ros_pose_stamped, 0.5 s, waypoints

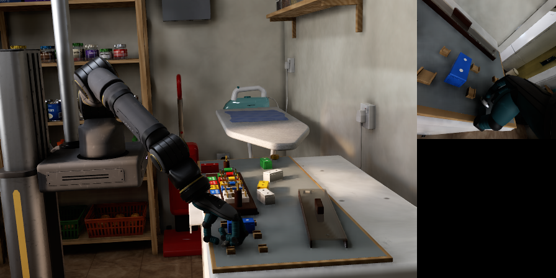R 372 -508 8, 0 0 -100, 89 -45 0, 13, tips 14 20 90, 15 55 91, 5 37 63. Base. Camera 304 -1425 399, 5 98 -18, 100 -6 -4
pose: {position: {x: 0.3716, y: -0.5078, z: 0.0076}, orientation: {x: -0.852, y: -0.524, z: -0.001, w: 0.001}}
gripper: {position: 0.0133}
thumb: {thumb_x: 0.0137, thumb_y: 0.0199, thumb_z: 0.0904}
index: {index_x: 0.0148, index_y: 0.0550, index_z: 0.0915}
middle: {middle_x: 0.0052, middle_y: 0.0366, middle_z: 0.0628}
base: {forward: 0.0000, left: 0.0000, turn_left: 0.000}

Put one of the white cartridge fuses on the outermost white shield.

pose: {position: {x: 0.3714, y: -0.5075, z: 0.0069}, orientation: {x: -0.852, y: -0.524, z: -0.001, w: 0.001}}
gripper: {position: 0.0064}
thumb: {thumb_x: 0.0145, thumb_y: 0.0260, thumb_z: 0.0903}
index: {index_x: 0.0149, index_y: 0.0489, index_z: 0.0912}
middle: {middle_x: 0.0052, middle_y: 0.0366, middle_z: 0.0618}
